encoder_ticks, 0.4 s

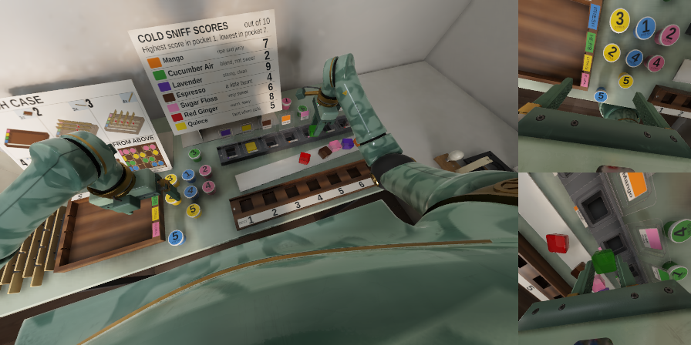R joints 34 29 -10 91 153 148 55, 488 -353 84, 0 1 -100, 97 -26 -1, 37. L joints 47 47 -52 133 117 -139 124, 342 201 142, 0 0 -100, 0 -100 0, 110. Torso joints 337. Base. Camera 128 -19 574, 44 -14 -89, -30 -95 0
2435,2374,1933,3082,3790,3734,2673,37,2579,2583,1452,3562,3375,469,3454,110,337,0,0,2048

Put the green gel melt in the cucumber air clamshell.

2487,2360,2035,2934,3753,3669,2400,33,2577,2583,1453,3562,3374,470,3453,110,337,0,0,2048
